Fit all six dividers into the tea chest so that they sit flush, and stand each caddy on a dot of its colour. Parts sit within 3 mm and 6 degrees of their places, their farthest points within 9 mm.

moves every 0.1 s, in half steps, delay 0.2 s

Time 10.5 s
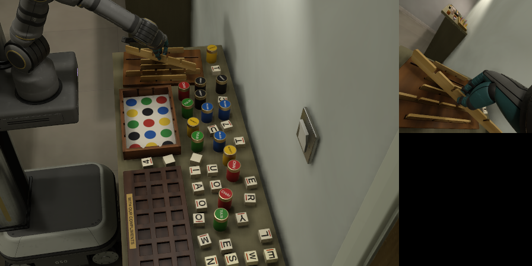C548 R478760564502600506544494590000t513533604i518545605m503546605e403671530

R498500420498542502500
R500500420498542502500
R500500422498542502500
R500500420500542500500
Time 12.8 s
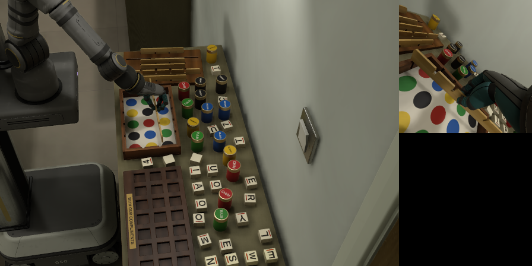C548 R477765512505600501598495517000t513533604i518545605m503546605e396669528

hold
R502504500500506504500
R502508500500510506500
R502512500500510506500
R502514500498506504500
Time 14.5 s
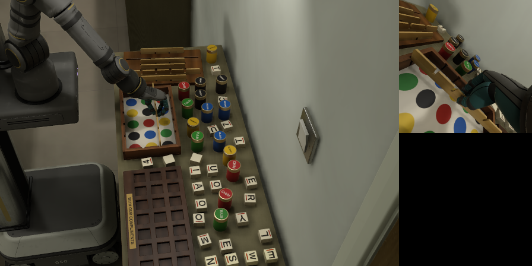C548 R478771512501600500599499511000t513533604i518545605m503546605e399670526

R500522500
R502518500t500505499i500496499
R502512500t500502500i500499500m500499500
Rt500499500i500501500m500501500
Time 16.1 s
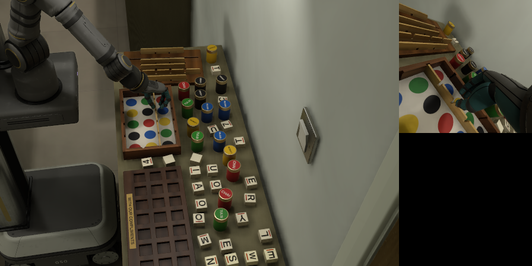C548 R478769520502600500594498535012t512527605i518551606m503551605e399670526

R505500560502454498500
R505500560502454498500
R505500560502454500500
R505500560502454500500
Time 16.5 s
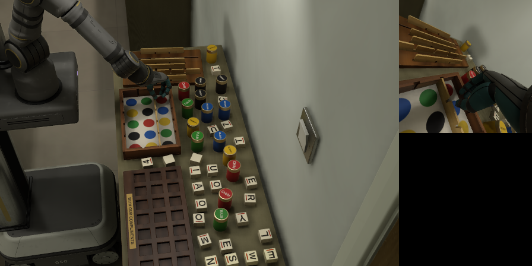C548 R479769532502600502577497564012t512527605i518551606m503551605e402671525

R505500560502454500500
R505500560502456500500
R505500560504456500500
R505500560504454500500
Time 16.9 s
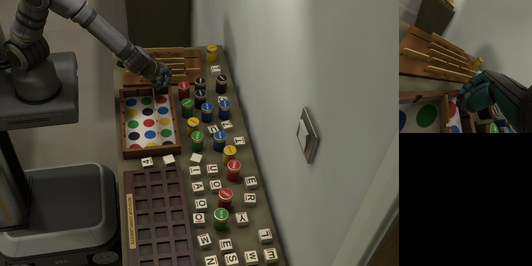C548 R479769544502600503555497584012t512527605i518551606m503551605e407673525

R505500558502454498500
R505500560502454498500
R505500560502454498500
R505500558502456500500
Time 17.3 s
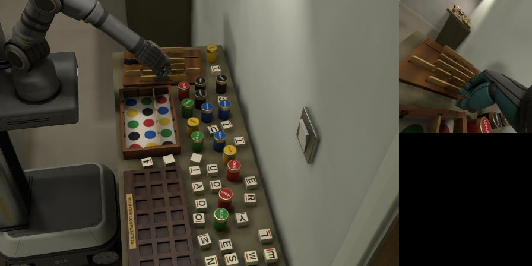C548 R480769554501600505531495595012t512527605i518551606m503551605e412675524

R503502552502456500500
R503504546502460500500
R503506532502470500500
R502508520502482500500
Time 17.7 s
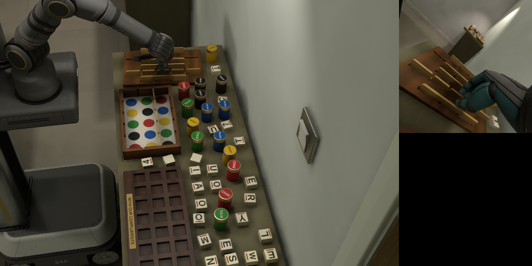C548 R480770565500600506500494600012t512527605i518551606m503551605e420680526

hold
hold
hold
hold
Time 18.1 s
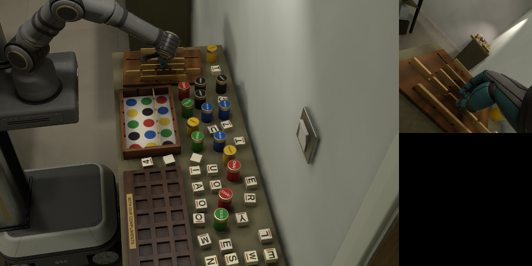C548 R480771568499600507492493599012t512527605i518551606m503551605e422682526

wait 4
R500514498
R500528498500500498500
R500534498
R500528498t501504500i500496500m500498501
R500518498t501507500i500494500m500495501
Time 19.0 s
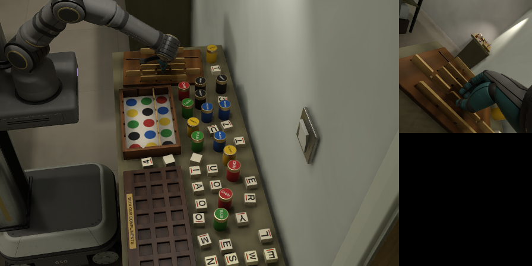C548 R480775568500600507492493599012t512527605i518551606m503551605e424684525

R500510500i500493500m500495500
R500504500t500506499i500493499m500493499
R500502500t500502499i500497499m500498499
Rt500506498i499495498m500498499
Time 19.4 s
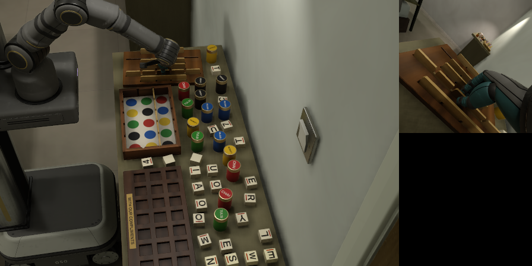C548 R480777568500600507492493599001t513532605i518546606m503546606e425685525

Rt501508497
Rt501509497i499494498
R500498498
R500490500t501507498m501497499
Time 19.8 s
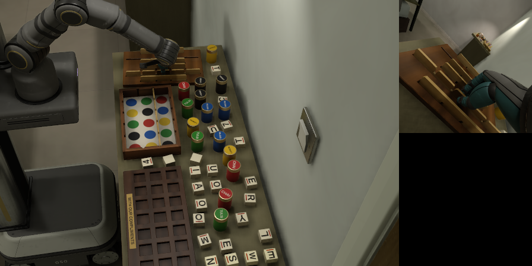C548 R480777568500600507492493599000t513533604i517545606m503546605e425685525

R500478500
R500454498500502500500
R498434494500508500500
R494422484500518500500
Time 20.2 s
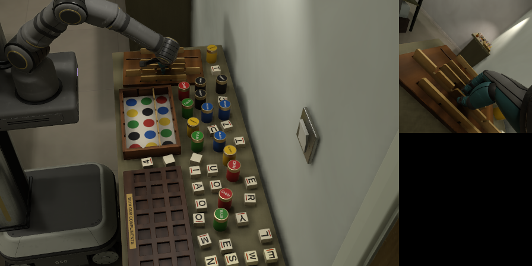C548 R480775568500600507492493599000t513533605i517545606m504546605e424684525

R491424472500530500500
R489440458500538502500
R487460448500542502500
R485480444500542502500
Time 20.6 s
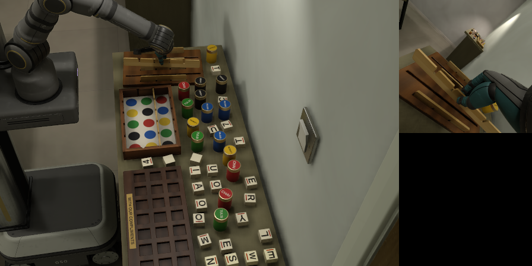C548 R479761564501600507505493600000t513533605i517545606m504546605e416677526

R485492442500542500500
R483500442498540500500
R485500442498540500500
R485500442498542502500
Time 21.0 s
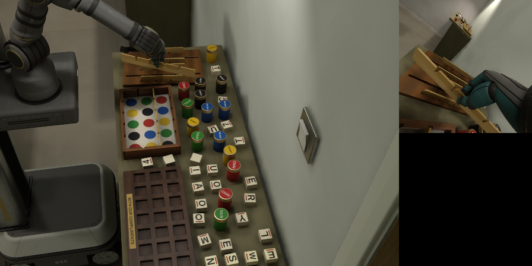C548 R477758554502600506532493595000t513532605i517545606m504546605e405672528

R485500442500542502500
R485500442500542502500
R485500442500542500500
R485498442498542500500
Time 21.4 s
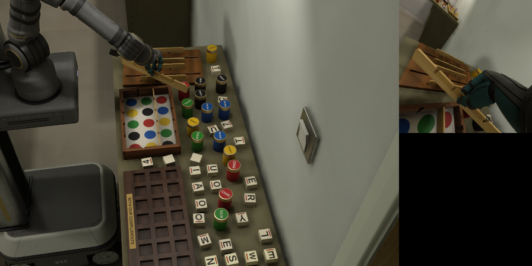C548 R474758543503600505556494583000t513532605i517545606m504546605e398669530

R483500442498542500500
R485500442498540500500
R485500442500540502500
R485502444500540502500
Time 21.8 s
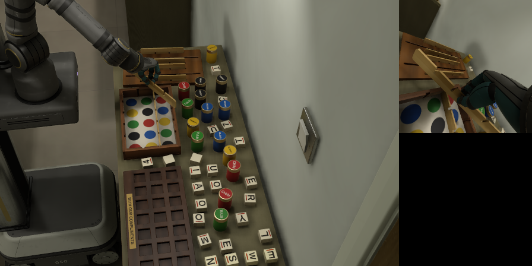C548 R471758532504600503576494565000t513532605i517545606m504546605e392667532

R485504442500542502500
R485512444498542500500
R485520444498542500500
R487528450498540500500
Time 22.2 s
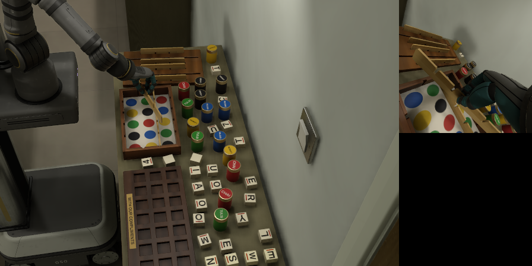C548 R468758521504600502590495543000t513532605i517545606m504546605e388667534

R489530456500534500500
R493524468500522500500
R496516480500512500500
R498508490
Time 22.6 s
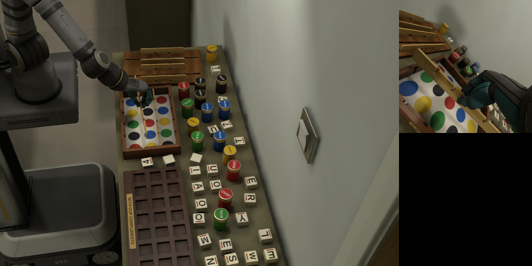C548 R466764512505600501598495519000t513532605i517545606m504546605e388667533

hold
hold
hold
R502504500500502500500
R500508500500504500500
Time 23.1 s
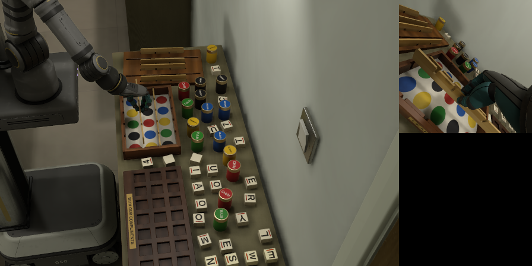C548 R465765510505600501598495517000t513532605i517545606m504546605e388667533

R500514500
R500514498
R502514498
R502514500
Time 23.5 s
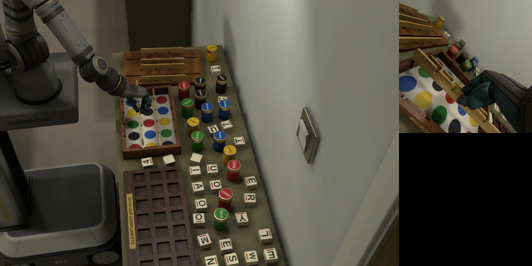C548 R465767510505600500599495515000t513533605i517545606m504546605e389667532

R502514500500502500500
R502514500
R500510500
hold
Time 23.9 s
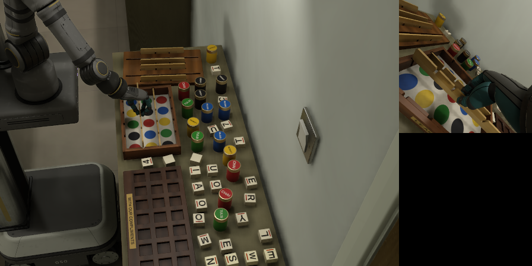C548 R465770510505600500599495514000t513532605i517545606m504546605e391668530

hold
hold
R502508498
R502518498498498500500
R502524498
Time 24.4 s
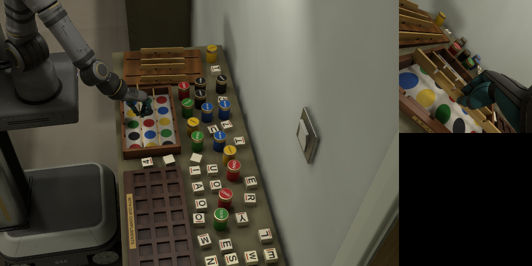C548 R465770510505600500599495514000t513532605i517545606m504546606e391668530

R502524500
R502522500
R500518500t501506498i500496498m500499499
R500512500t500502500i500499500m500499500
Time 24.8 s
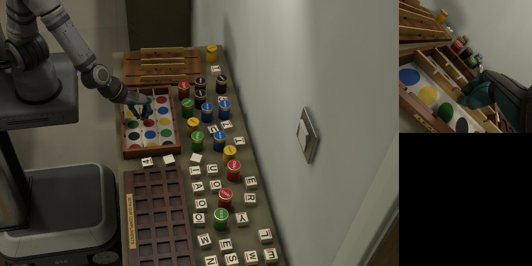C548 R465774510505600500599495515000t513532605i517545606m504545605e395669527

R500506500t500499500i500501500m500501500
Rt500499500i500501500m500501500
R502500500t500498500i500502500m500502500
R502490500t500497500i500503500m500503500
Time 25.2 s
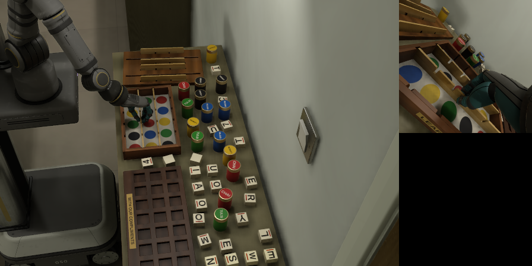C548 R465777510505600500599495515002t513531605i517546606m504546606e396669526

R502480500t500495500i500506500m500505500
R502466502500498500500t500497500
R502460508500494500500i500503500
R503468526502480500500
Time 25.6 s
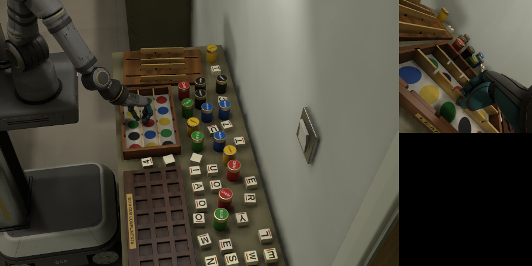C548 R465775510505600500599495515008t513528605i517549606m504549606e395669527

R507482546502468500500
R512494570502458500500
R516498586500454500500
R516500596500454500500i500499499
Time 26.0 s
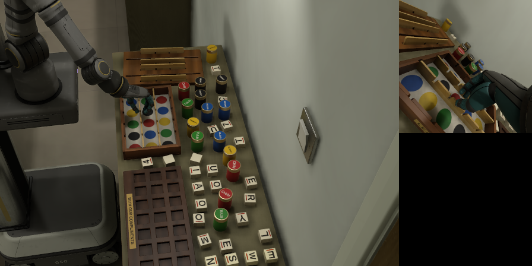C548 R466769514505600501597495525012t513527605i517552606m504552606e391668531

R516500596500454500500
R516500596502454500500
R516500598502454500500
R516500598502454500500
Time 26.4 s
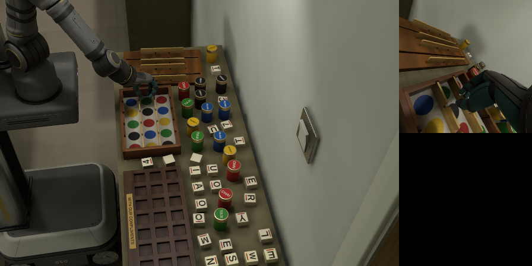C548 R468769531505600502585495552012t513527605i517551605m504552606e393668531

R516500598502454500500
R516500596502454500500
R516500596502454500500
R516500596502454500500e546516493
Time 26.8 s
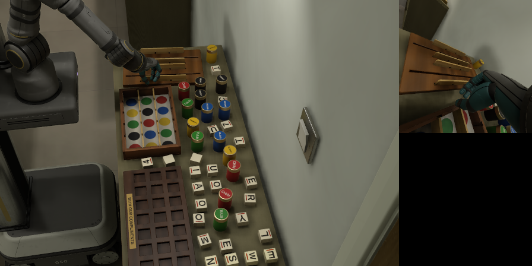C548 R471769552504600504563495577012t513527605i517551605m504552606e400670531

R516498596502454500500e550520495
R518498596502456500500
R518498596502456498500
R516500596502454498500
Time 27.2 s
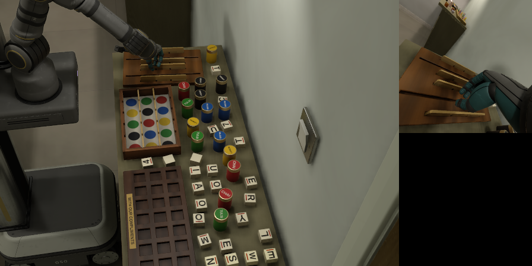C548 R473769568502600505541494591012t513527605i517551605m504552606e407672530

R514500594500454500500
R514502586500456500500
R512504572502460500500
R509508550502470500500
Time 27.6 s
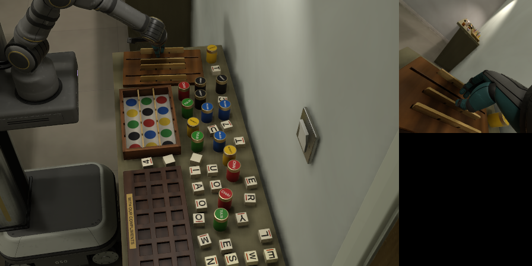C548 R476769586501600506513494599012t513527605i517551605m504552606e417677533

R505508532502482500500
R504506516
hold
hold
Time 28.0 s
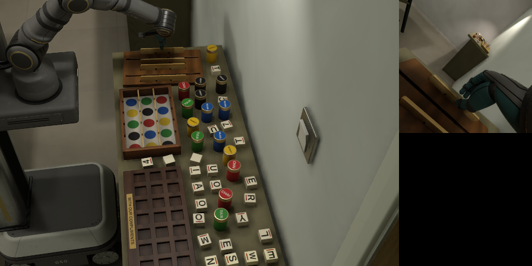C548 R478771597499600507492493599012t513527605i517551605m504552606e426684537

hold
R500512498
R500526498
R500532500500500498500
R500528500t500504499i500498500m500496499
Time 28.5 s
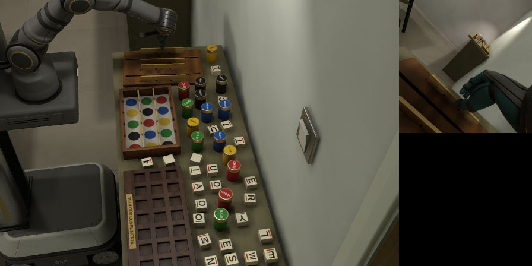C548 R478771598499600507492493599012t513527605i517551605m504552606e426684537

R500518500t500507499i500496500m500494499
R500510498t500506500m500495500
Rt500504500i500496500m500496500
Rt500501500i500496500m500495500
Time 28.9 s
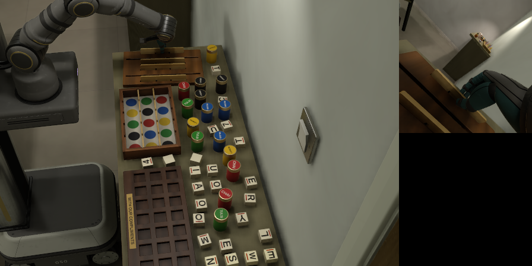C548 R478777598500600507492493599006t513530604i517549605m504549605e428686537

Rt500499500i500495500m499500500
Rt500504499i500499499m500499499
Rt501509497i500498499m500499499
Rt501510497m500498499
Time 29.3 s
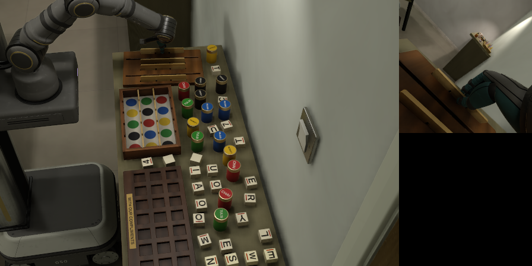C548 R478777598500600507492493599002t513531605i517545606m504545606e428686537

R502490500i500497499m500497499
R500478498t500507498i500496498
R500454496
R498436490
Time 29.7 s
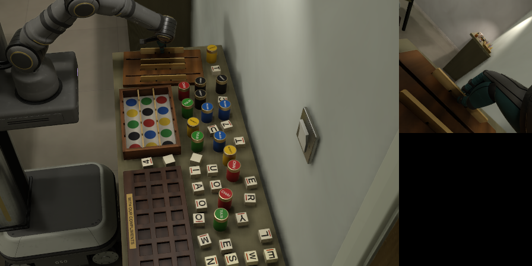C548 R478777598500600507492493599000t513534604i518547606m503546606e428686537

R497426470500498500500
R491432446
R488450418498496500500
R486470400
